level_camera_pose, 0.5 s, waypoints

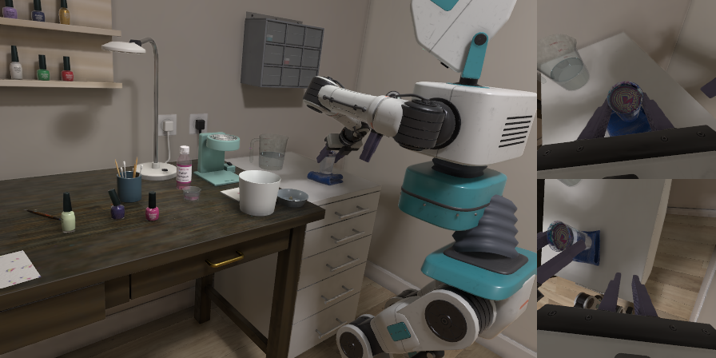R 438 376 1539, -31 94 -14, 70 33 64, 24. L 273 382 1483, -22 67 70, 95 0 30, 60. Camera 438, 3 31 95, 100 -10 0
R609594635469594486570533564024 L568595621478567570595500530060

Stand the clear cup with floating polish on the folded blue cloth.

R610594635 L568600621478567571595500530059
